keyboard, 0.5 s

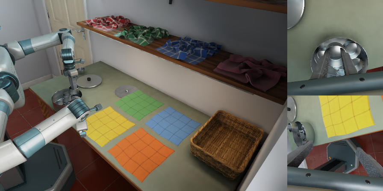R -294 699 732, -22 79 57, 27 61 -75, 128. L -454 766 1130, 0 100 0, 64 0 -77, 32. Base. Camera 1647, 2 58 81, 100 -4 0

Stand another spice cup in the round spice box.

L> d3 f12 w3 z8
